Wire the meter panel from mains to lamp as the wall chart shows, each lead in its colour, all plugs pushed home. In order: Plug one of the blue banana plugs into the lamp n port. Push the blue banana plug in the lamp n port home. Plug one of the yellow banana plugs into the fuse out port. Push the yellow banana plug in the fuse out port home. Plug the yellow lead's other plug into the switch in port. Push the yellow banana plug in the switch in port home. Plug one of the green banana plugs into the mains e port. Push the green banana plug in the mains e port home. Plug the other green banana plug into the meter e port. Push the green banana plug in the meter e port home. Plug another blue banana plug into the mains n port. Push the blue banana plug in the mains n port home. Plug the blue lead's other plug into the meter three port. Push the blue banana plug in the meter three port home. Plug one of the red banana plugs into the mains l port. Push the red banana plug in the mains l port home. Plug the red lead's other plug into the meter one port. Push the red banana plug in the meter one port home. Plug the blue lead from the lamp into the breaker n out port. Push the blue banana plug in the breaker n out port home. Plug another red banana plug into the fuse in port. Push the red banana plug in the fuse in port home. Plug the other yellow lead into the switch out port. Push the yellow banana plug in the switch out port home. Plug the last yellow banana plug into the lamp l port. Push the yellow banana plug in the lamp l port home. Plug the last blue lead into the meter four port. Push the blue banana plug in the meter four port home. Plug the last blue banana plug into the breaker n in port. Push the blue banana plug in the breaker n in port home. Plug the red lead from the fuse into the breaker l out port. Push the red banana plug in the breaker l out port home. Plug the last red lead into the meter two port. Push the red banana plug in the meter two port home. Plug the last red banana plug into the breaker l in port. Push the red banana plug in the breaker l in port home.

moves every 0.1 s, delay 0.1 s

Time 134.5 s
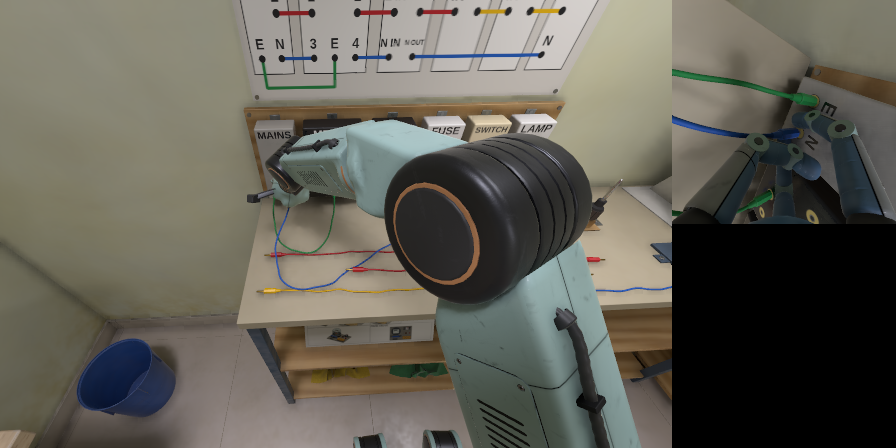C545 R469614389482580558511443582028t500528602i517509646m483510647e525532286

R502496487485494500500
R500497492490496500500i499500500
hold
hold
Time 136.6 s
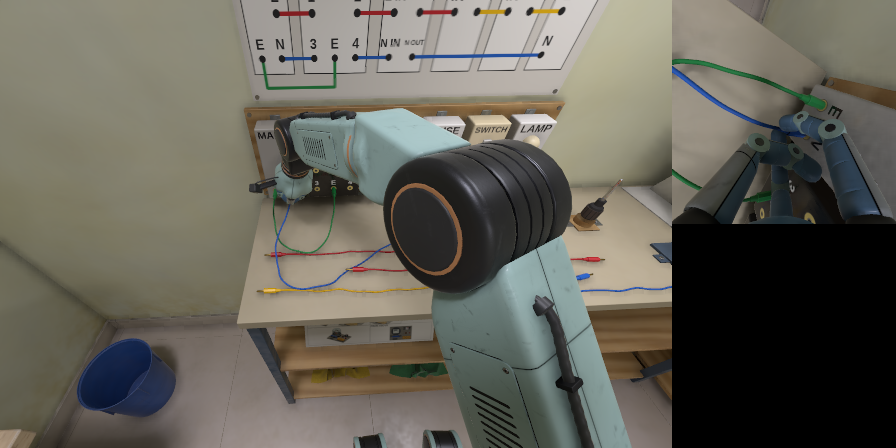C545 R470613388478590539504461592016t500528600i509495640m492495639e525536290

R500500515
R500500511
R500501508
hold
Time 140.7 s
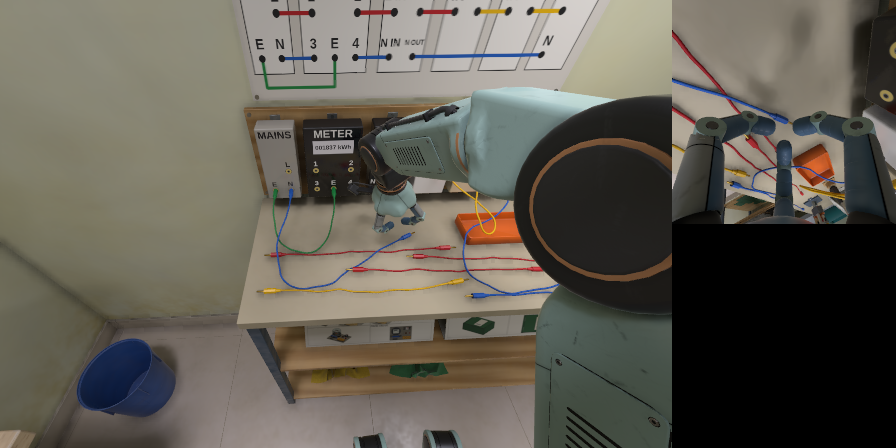C545 R539617368527594522576465555022t500481633i517510633m484510633e543521277

R511501498499505500500
hold
hold
hold
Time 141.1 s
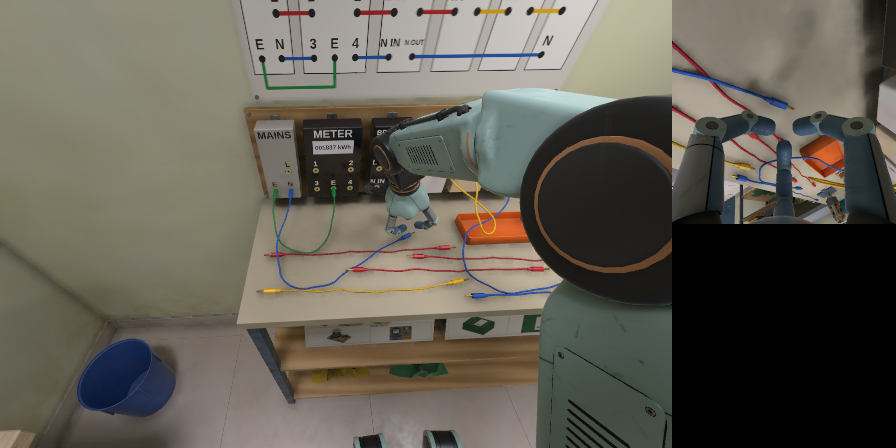C545 R545617366529594518581466549022t500481633i517510633m484510633e544522278

Rt500508507
Rt500514501
Rt500520491
Rt500522487
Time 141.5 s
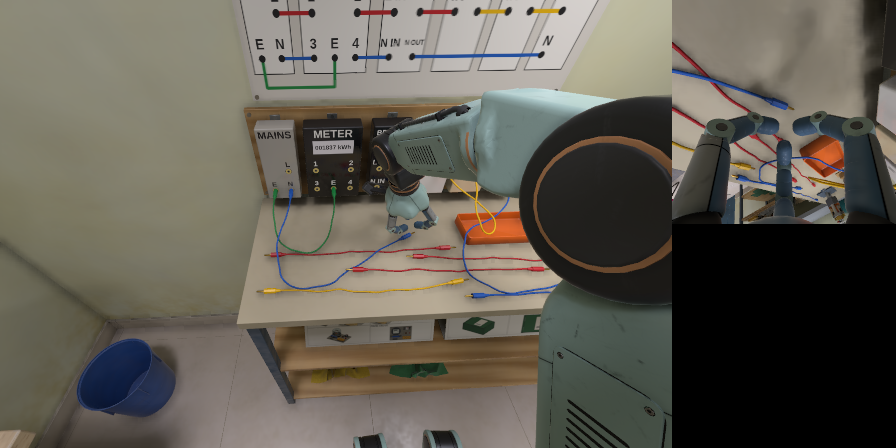C545 R545617367529594518580466549017t500488637i517510633m484510633e544522278

Rt500520485
Rt500518483
Rt500516482
Rt500513483
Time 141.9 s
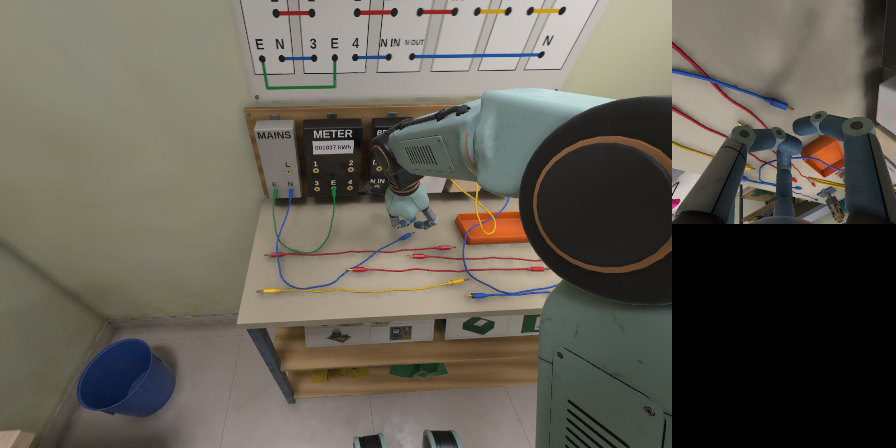C545 R545617367529594518580466549019t500515618i517510633m484510633e544522278

Rt500508489
hold
hold
R498508501500500499500
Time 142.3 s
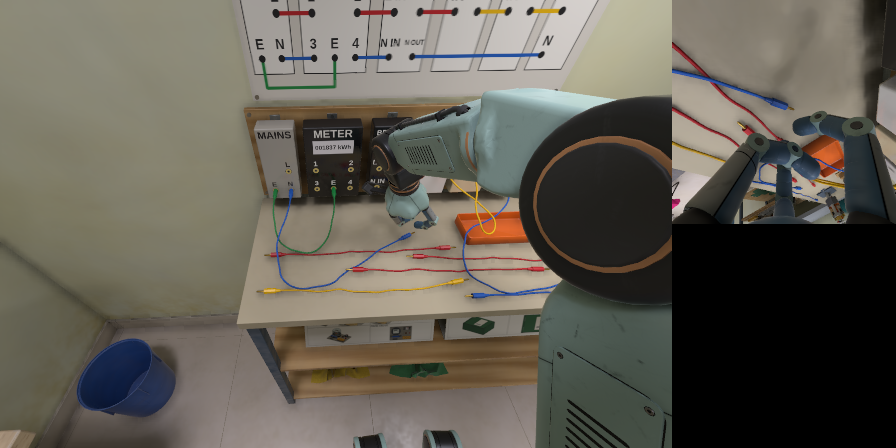C545 R545617367529594518580466549028t500528602i517510633m484510633e544522278

R497516501500501499500t500500501
R495523501t500500501
R495526501500502500500
R497523501
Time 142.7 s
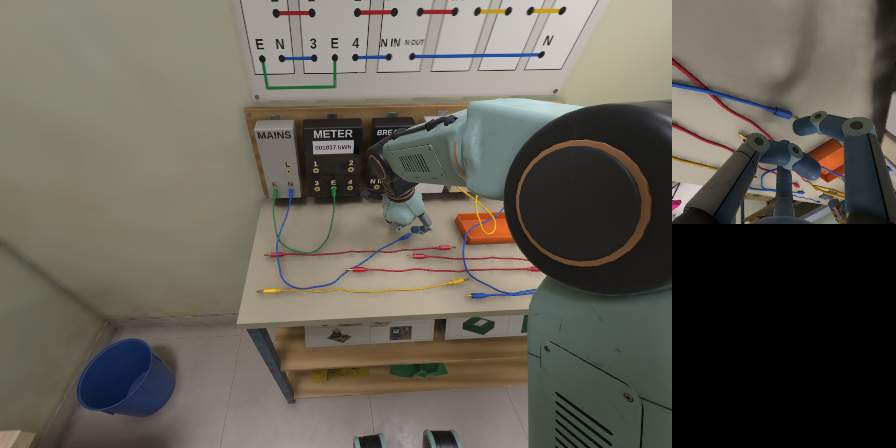C545 R544624367530594518581465548028t500528602i517510633m484510633e543524281

R500517500
R501510500t500500498
R500505500
R500502500
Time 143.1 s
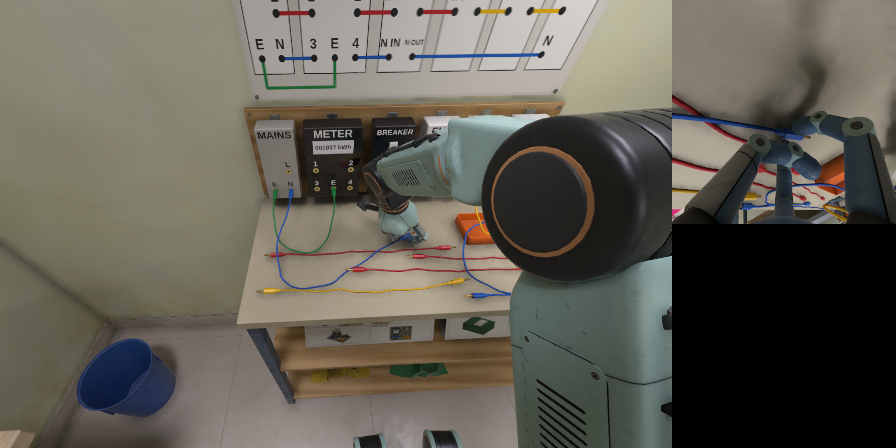C545 R543631367530594517581465547028t500528602i517510633m484510633e542527285

hold
R500500500
Rt500500501
Rt500500502i493496502m507495502
Ri492495501m508495501
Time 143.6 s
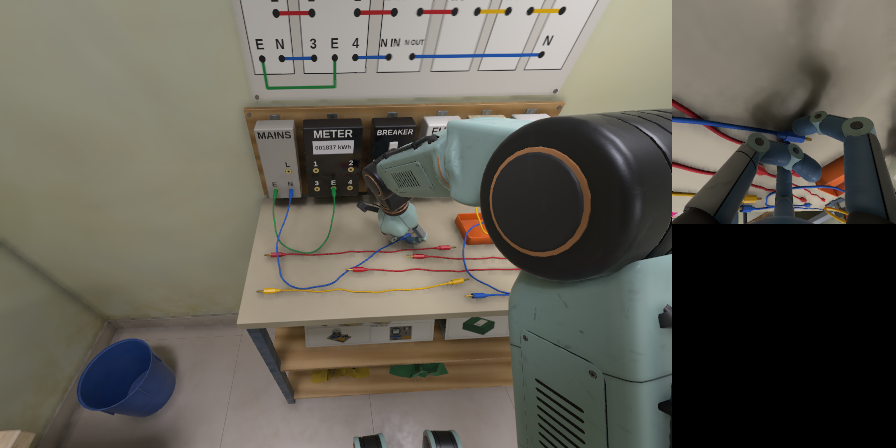C545 R543632367530594517581465547028t500528601i516510633m484510633e542527285

Ri487492490m512493493
Ri487492489m508495501
Rt500500498i487494490m513493489
Rm515496489
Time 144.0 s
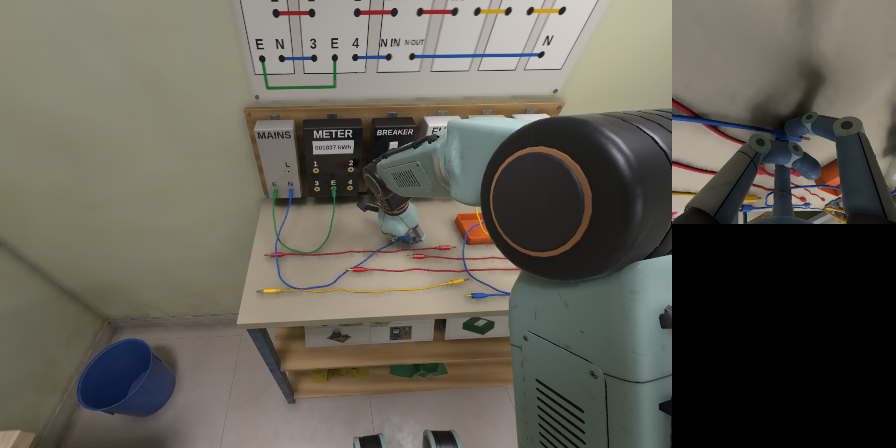C545 R543632367530594517581465547018t500528602i512502632m489503634e542527285

hold
Rm513499491
hold
Rt500500501
Rt500500502
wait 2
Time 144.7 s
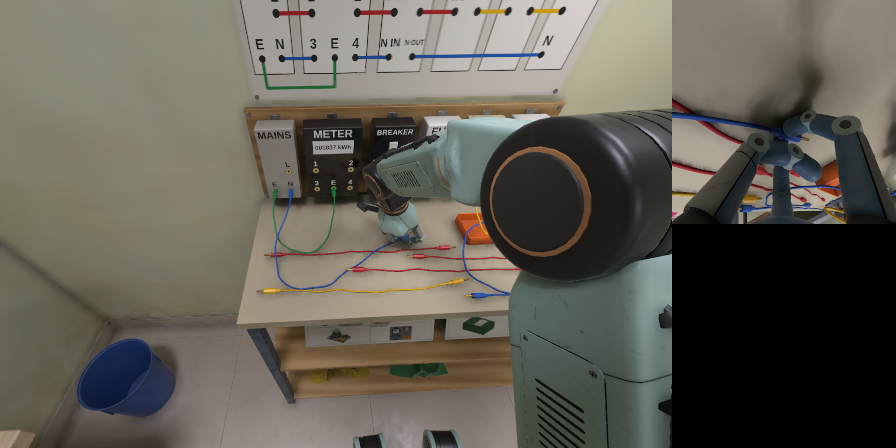C545 R543632367530594517581465547017t500528601i512501632m490501632e542527285

R500489500
R499477500500499499500
R496464499499496500500
R492456500499493501500
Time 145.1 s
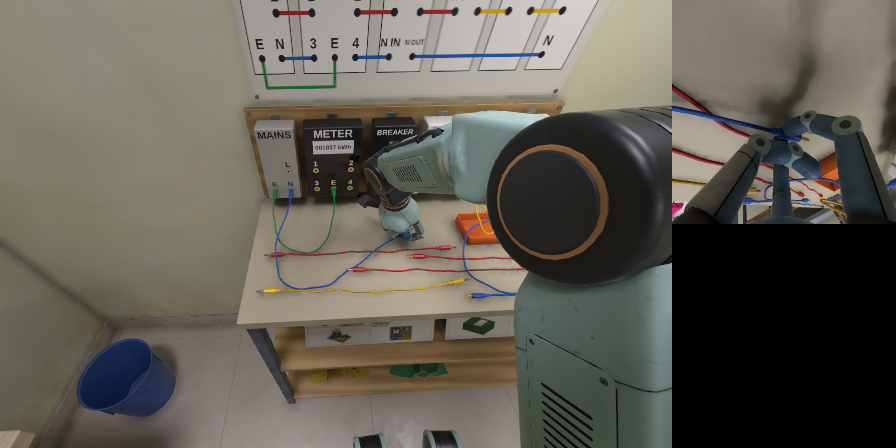C545 R543627367530594517581465547017t500528602i512501632m490501632e542525283

R486451499500489501500
R481452499499484500500
R474456499499482501500
R468464498499482501500
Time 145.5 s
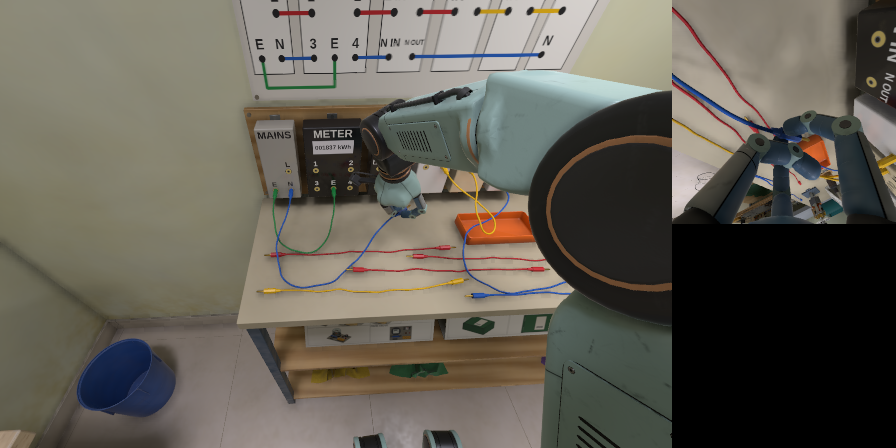C545 R536604367525594522570466563017t500528602i512501632m490501632e543518273

R461474498499481501500
R455485498498481501500
R450493497498482501500
R447498496499482501500
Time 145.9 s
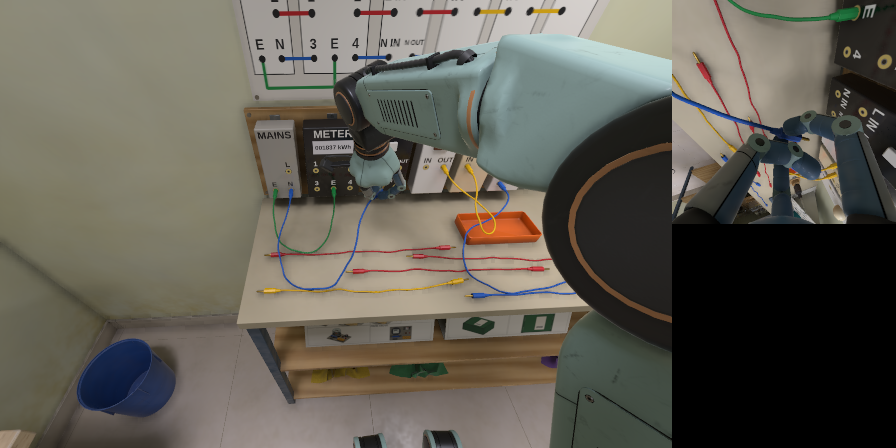C545 R520594366518595526552468579017t500528602i512501632m490501632e541518271

R448503498499482501500
R451507500499482501500
R460516505498481501500
R471525510498481501500
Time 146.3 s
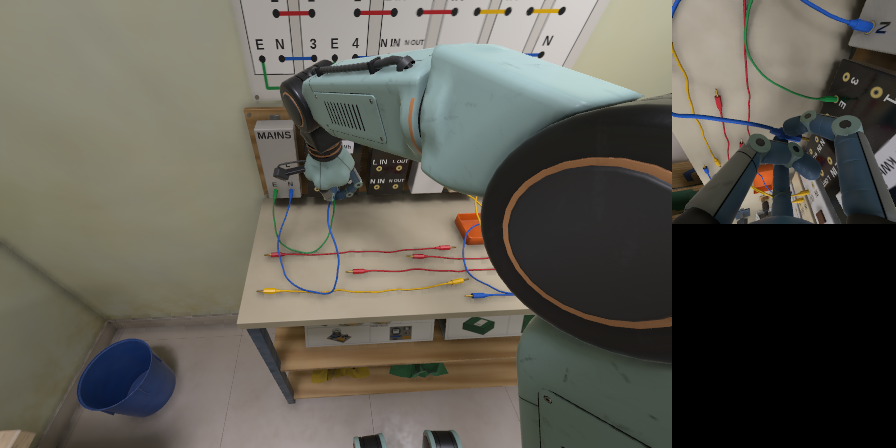C545 R494596365509595528525470592017t500528602i512501632m490501632e532522275

R484536517499482501500
R494541523499483501500
R498534529499487501500
R499523532500491501500
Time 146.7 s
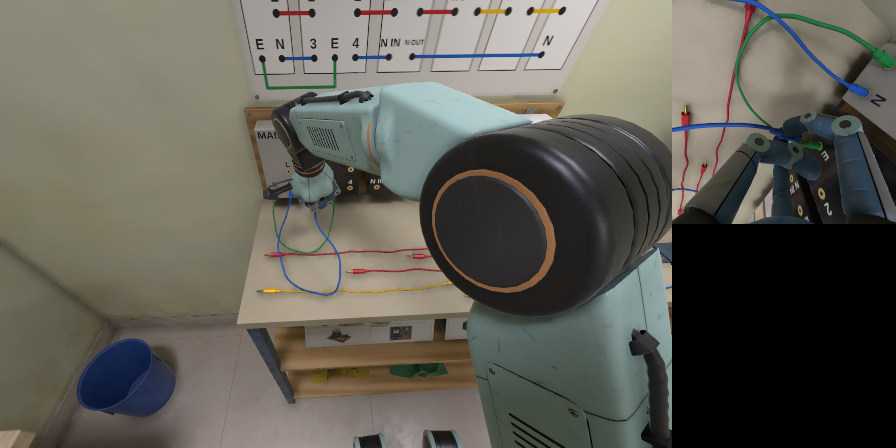C545 R488609372502596527502473596017t500528602i512501632m490501632e529528282

R499511526
R500503518
R500500509
hold
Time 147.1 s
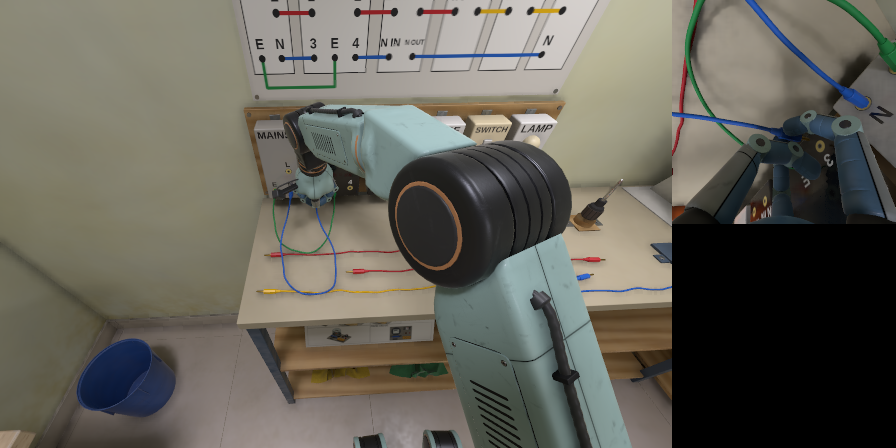C545 R487615383499596527494473596017t500528602i512501632m490501632e526537291

R500500500
hold
hold
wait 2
R501498502499501500500
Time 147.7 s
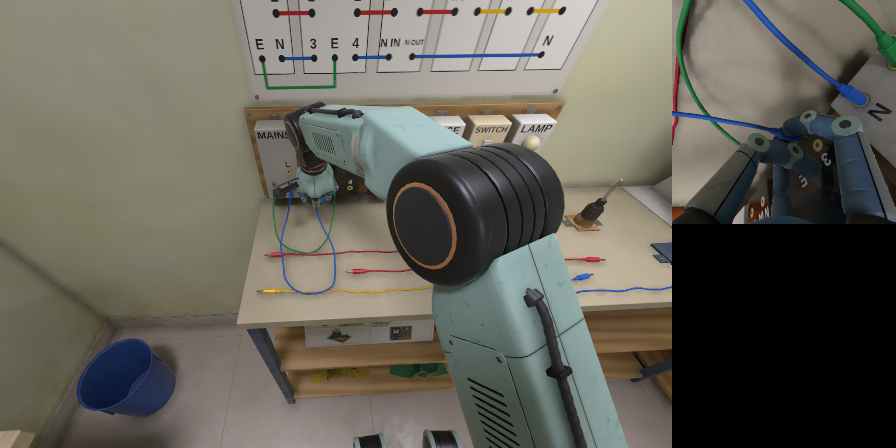C545 R487616384499596527494473596017t500528602i512501632m490501632e526537291

R501496504499502500500
R501497505
R500500504
R499500504
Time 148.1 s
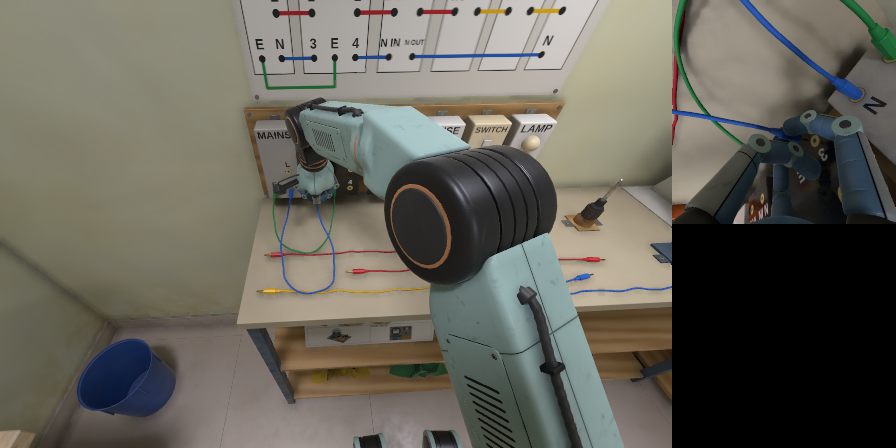C545 R488614385500596526496474596017t500528602i512501632m490501632e526538292

R500500504
R500500503
R500500503
R500500503
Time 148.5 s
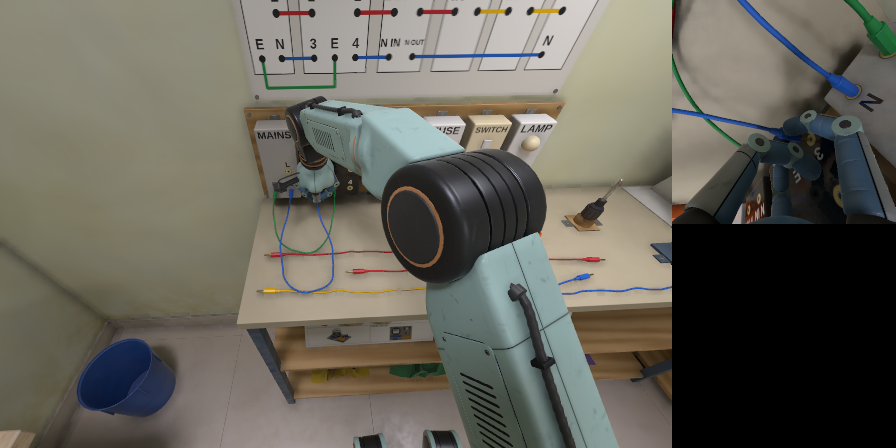C545 R487615387500596526496474596017t500528602i512501632m490501632e525540294

R500500504501500500500
R500500506505500500500
R500500507510499500500
R499500508511499501500
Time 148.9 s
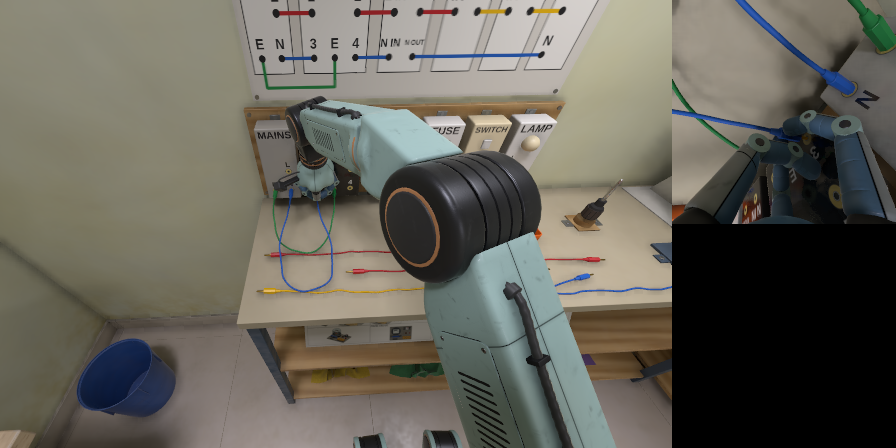C545 R488615389500596529496471596017t500528602i512500631m490501631e525540294

R499499508509500501500
R500500503505500500500
R500499498t500500498
hold
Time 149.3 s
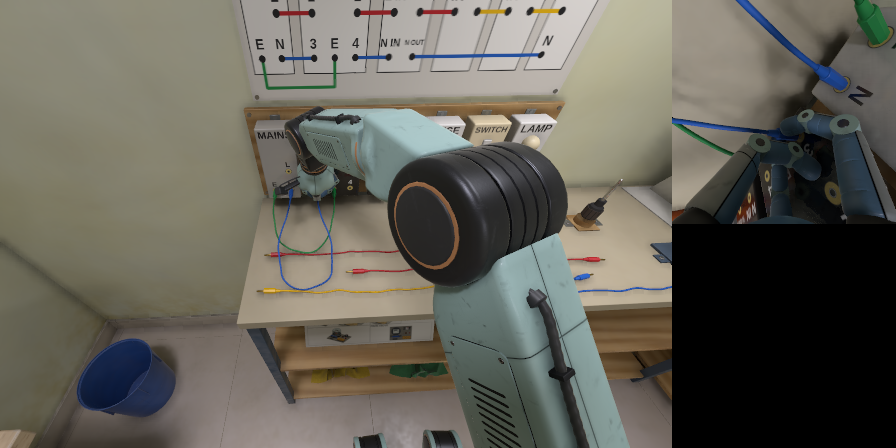C545 R487615391499591541496459591018t500528602i512498630m489499631e527536291

Rt500500499
Rt500500502
hold
hold
hold
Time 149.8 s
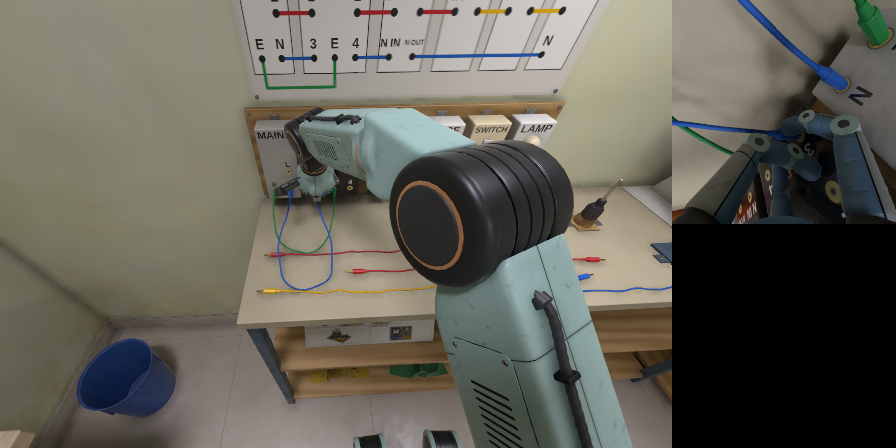C545 R487615391499591541495459591017t500528602i511499631m489500631e527536290

hold
Rt500500497i512507505m488507505
Rt500500498i512513509m487512509
Ri511515508m488514508
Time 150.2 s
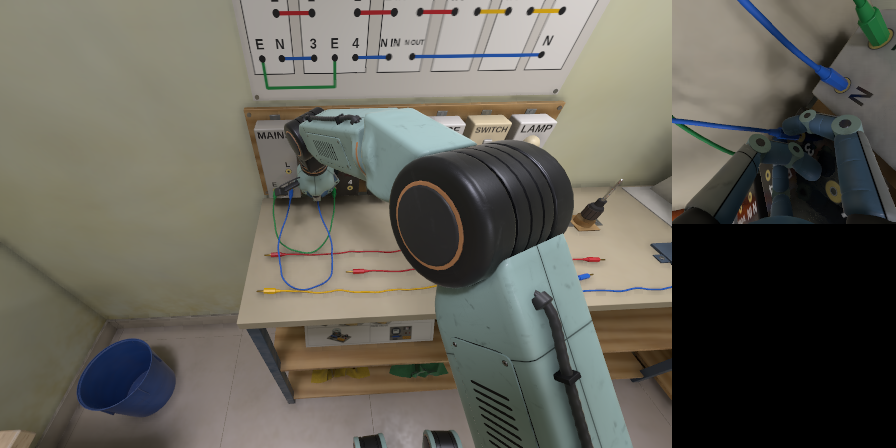C545 R487614391499591541495459591022t500528601i515502633m486503633e527536290

Ri501506505m498506505
Rt500500501i494498503m507498502
Rt500500502i494495502m508497502
Ri497497503m508496502
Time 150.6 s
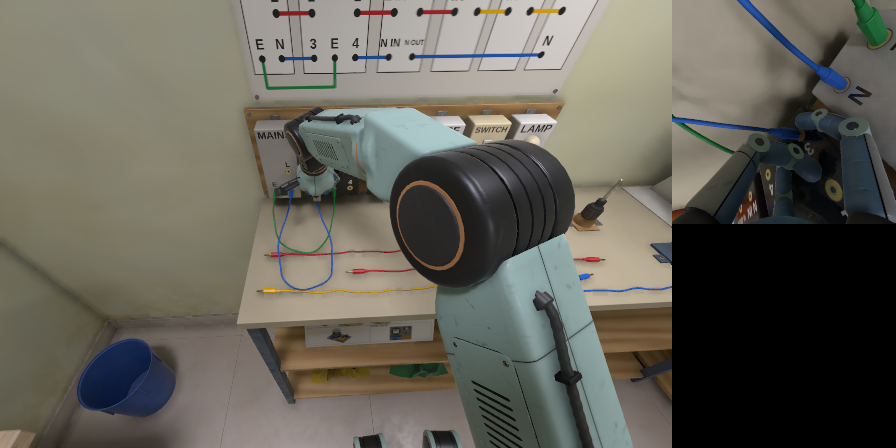C545 R487614391499591541495459591031t500528601i519511641m482510641e527536290

Ri499499503m505497502
Ri500500503m500500503
Ri500501503m497502504
hold
hold
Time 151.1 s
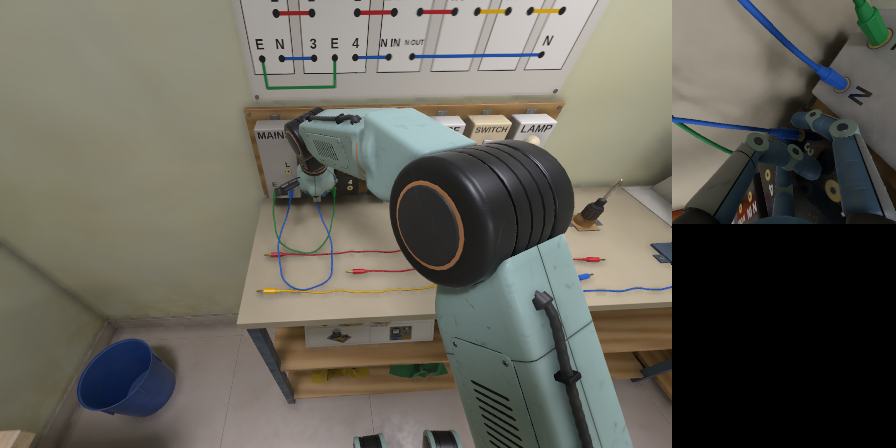C545 R487614391499591541495459591027t500528602i517509646m485509645e527536290

R500498493
R500496487500499500500i499500500
R500495485
R500496487
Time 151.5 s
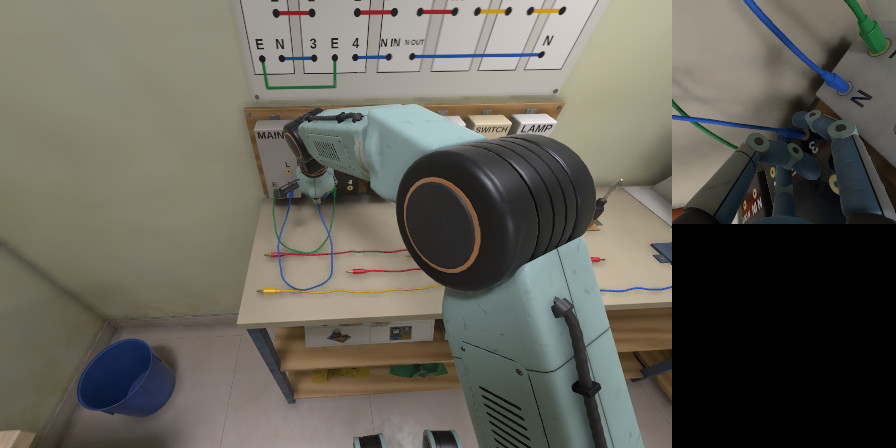C545 R487613387498591541495459591028t500528602i517510646m484509646e528532287

R500497492
R500499497
hold
hold
Ri492495500m508496500
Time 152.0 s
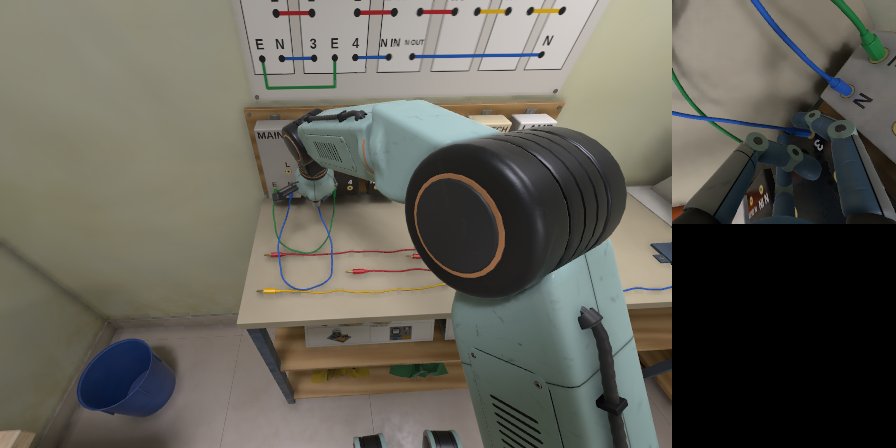C545 R487612384498591541495459591028t500528602i517510646m484509646e528531285

Ri484491491m516491491
Ri484491490m516491490
Ri484491489m516491489
Ri484493489m516493489
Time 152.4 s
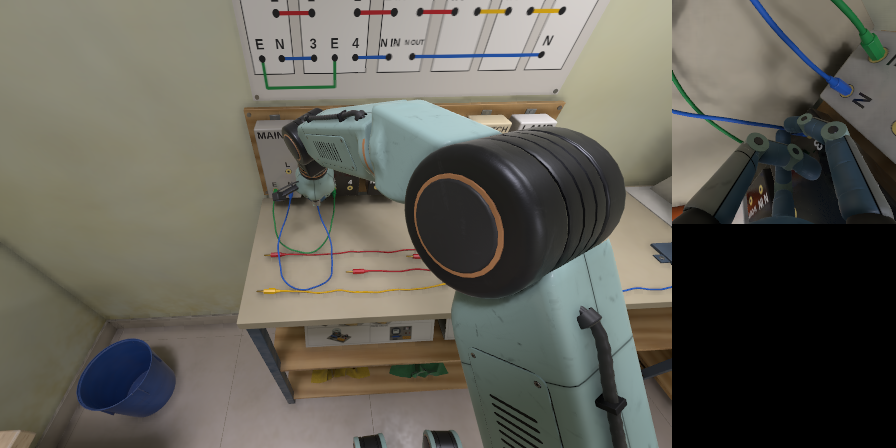C545 R487612385498591541495459591014t500528602i508503642m492503643e528531285

Ri484494489m517494489
Rt500500498i484496489m516496489
Ri484497490
Rm516497490
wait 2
R500500503
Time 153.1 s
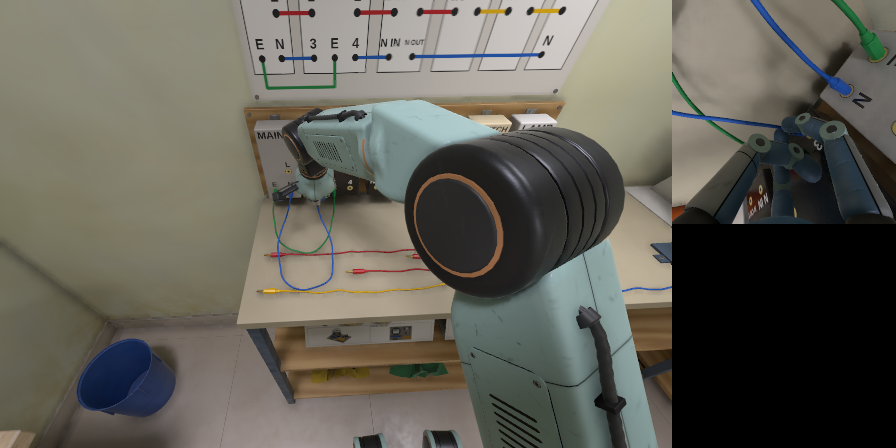C545 R487612385498591541495459591013t500528600i508501642m492501642e528531285

R499500507
R499501512
R499501516
R499501517
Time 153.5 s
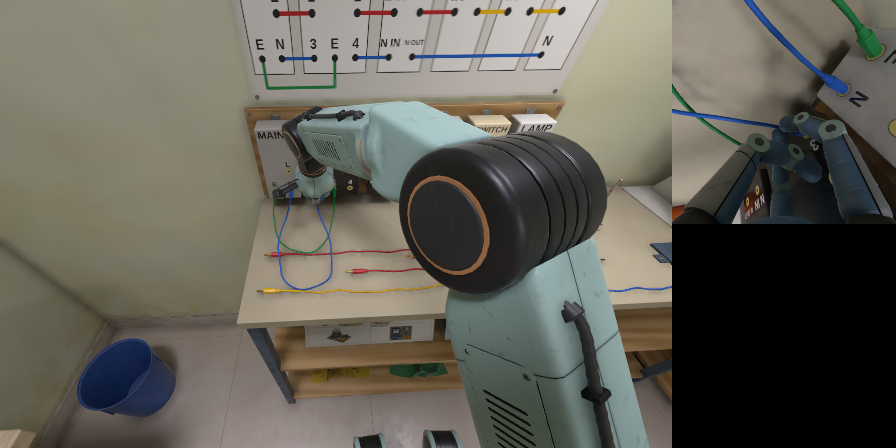C545 R487613387499591541494459591014t500528600i508497640m492497640e528533288

R500502516
R500501513t500500499
R500502510
hold
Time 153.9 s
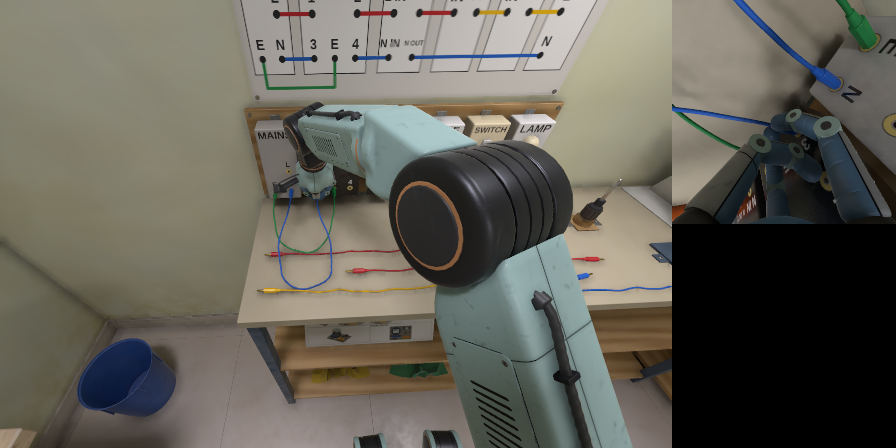C545 R487612391499591540495460591021t500528600i507489636m492488636e526536291

Rt500500501
Rt500500502
R500502510
R500501511
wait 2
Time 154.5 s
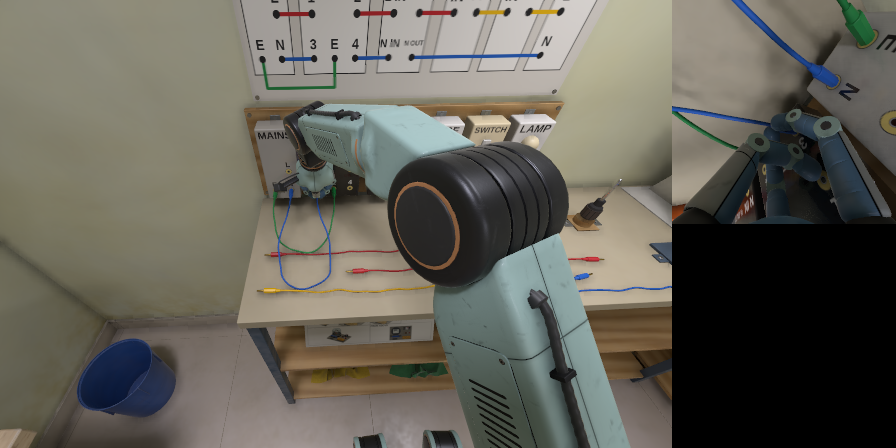C545 R487612392499591540495460591021t500528601i508488636m492488636e526537292

R500501500t500500498
R500501494
R500502495i484507494m516507494
Ri484502491m517502491
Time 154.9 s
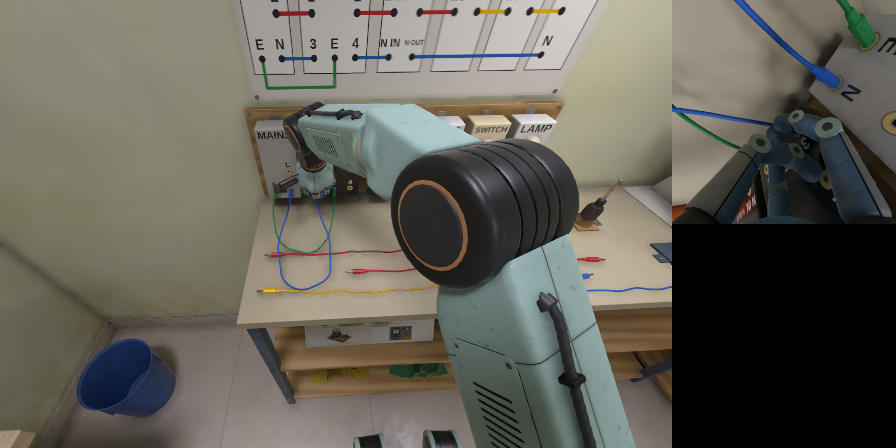C545 R487612390498591541495459591016t500528600i508494639m493493639e527535289

R500501501t500500501i483500490
hold
Rt500500502i506504503m494504503
Rt500500502i510505502m491505502
Ri508505500m492505500
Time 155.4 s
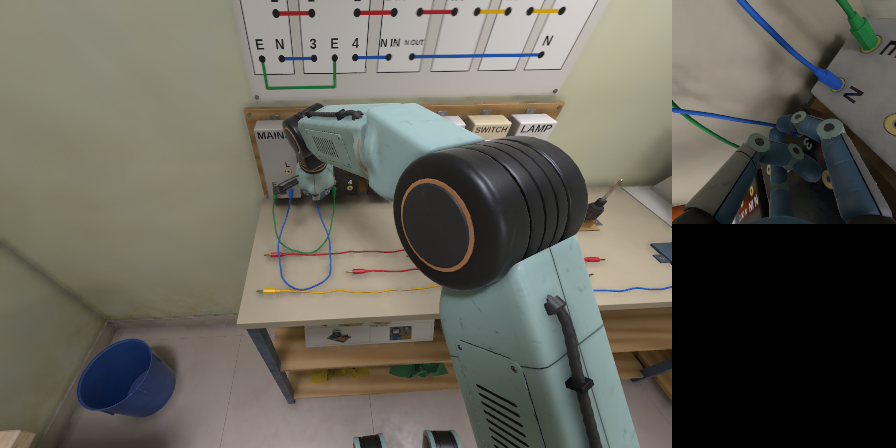C545 R487612389498591541495459591015t500528601i508496639m492495639e527534289

Ri509505501m492505500
Rt500500498i508507503m492507503
Ri503507505m497507505
Ri498506504m502506504
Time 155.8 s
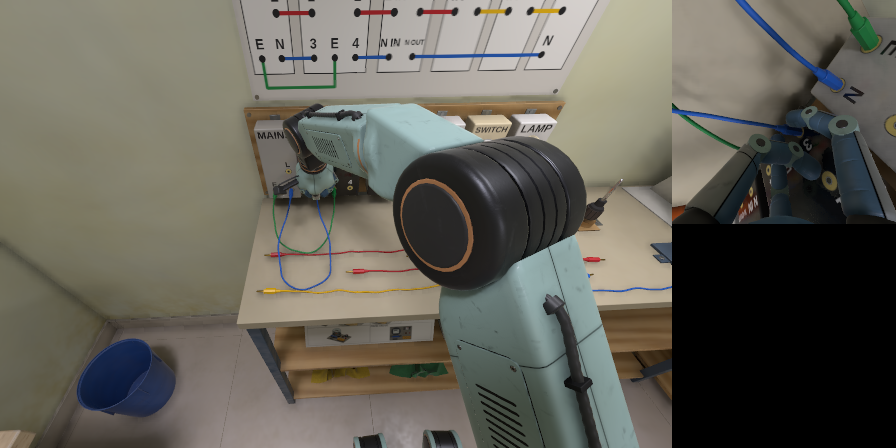C545 R487612390498591541495459591029t500528601i520504642m480504642e527534289

Ri497504503m503504503
hold
Rt500500501i499501501m501501501
Rt500500502
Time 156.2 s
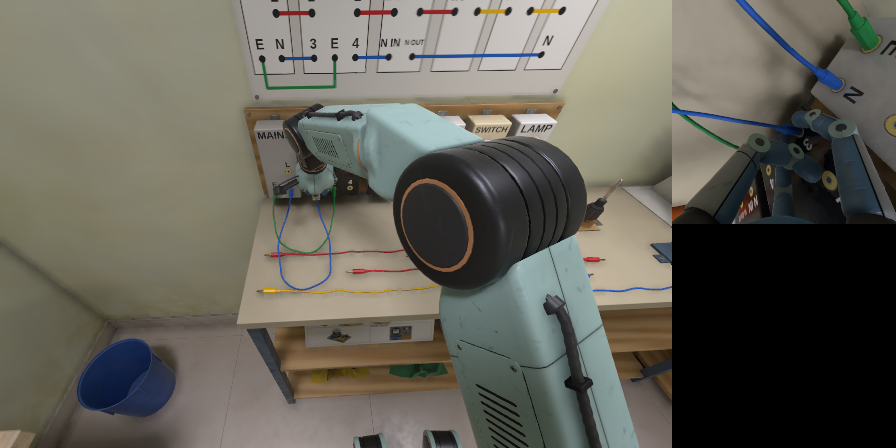C545 R487612390498591541495459591029t500528602i517509647m483509646e527534289

Ri499500500
hold
R500499499t500490512i497499491m503499491
R501494493t500463528i501501489m499501489
R503489485t500456527i502501489m498501489
R510487479500505500500t500470516i502501494m498502494
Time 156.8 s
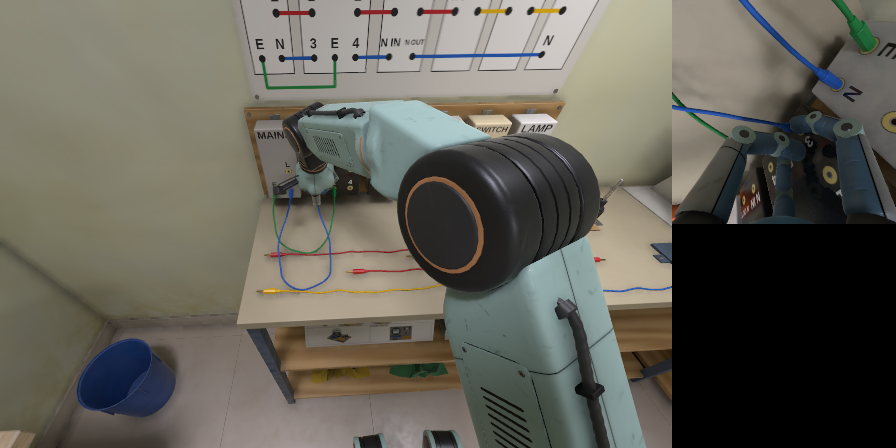C545 R487611387498591541495459591011t500506623i515509637m485508637e528533288

R517488478499511500500t500483507m499501497
R524494482499515500500t500493503
R529502488499517500500t500496501
R531505491499519500500t500499499
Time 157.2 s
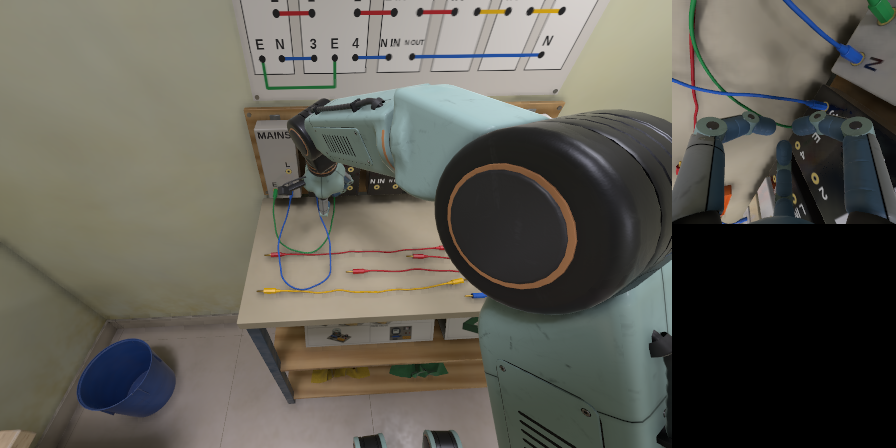C545 R498607378506591540514459590022t500481634i516509633m483510633e533525280

R532504491499519500500
R531504491499518500500
R531505491498519500500
R531505491498519500500
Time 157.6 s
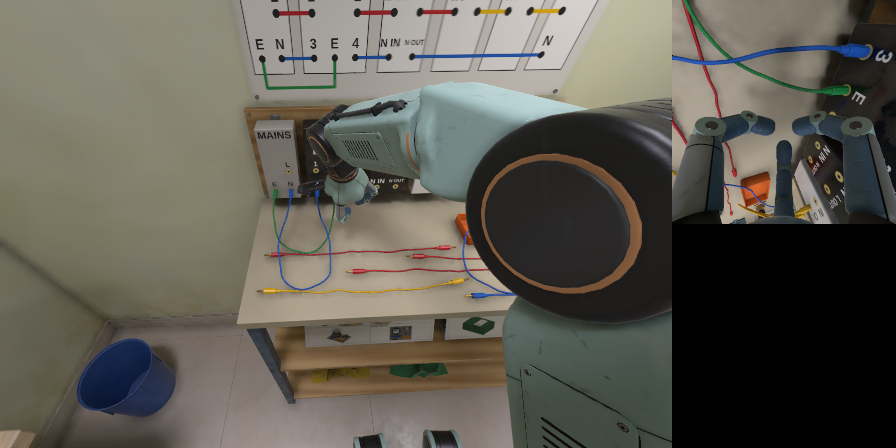C545 R510609375515592537536460584022t500481633i516509633m483510632e535523278

R531505491499519500500
R531504491499519500500
R531504491499519500500
R531504492499518500500
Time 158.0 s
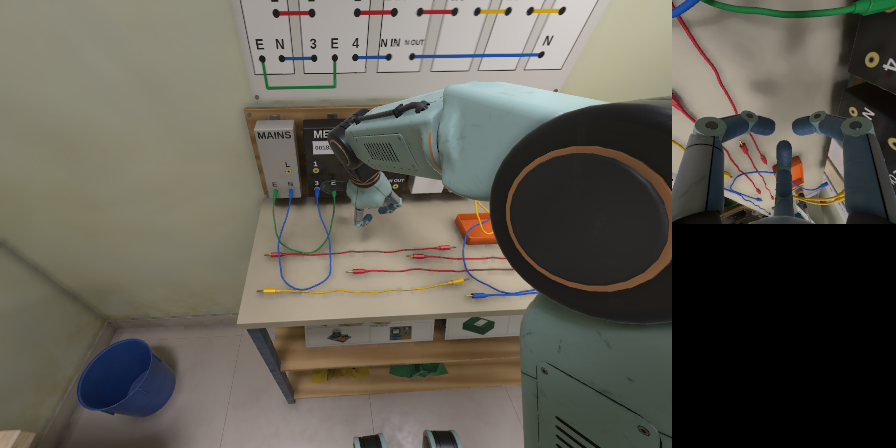C545 R524611371524593529559462571022t500481633i516509633m483510632e538522277

R531505491499518500500
R530505491499519500500
R530504492499519500500
R531505492500519500500
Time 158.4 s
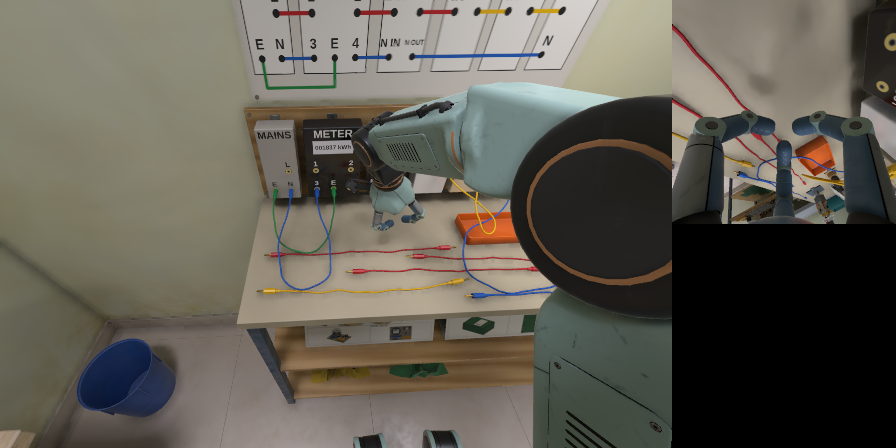C545 R538613366530593520578464552022t500481633i516509633m483510632e542521277

R531505491500518500500
R531504491499518500500
R531504492499519500500
R532505492500519500500
